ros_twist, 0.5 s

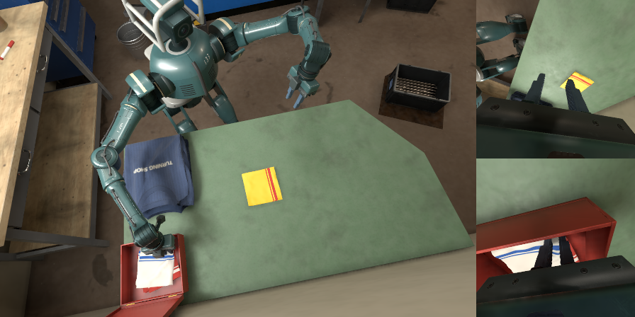R 572 -529 829, 19 -11 -98, 48 88 0, 14. L 483 198 1064, -5 -27 -96, 99 -17 -1, 40. Base. Camera 824 -266 1843, -34 18 -92, 63 77 -8

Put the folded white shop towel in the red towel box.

right_twist: {linear: {x: -0.002, y: -0.002, z: 0.056}, angular: {x: 0.01, y: 0.01, z: 0.00}}
right_gripper: {position: 0.014}
left_twist: {linear: {x: 0.000, y: 0.000, z: 0.000}, angular: {x: 0.00, y: 0.00, z: 0.00}}
left_gripper: {position: 0.040}
cmd_vel: {linear: {x: 0.000, y: 0.000}, angular: {z: 0.000}}
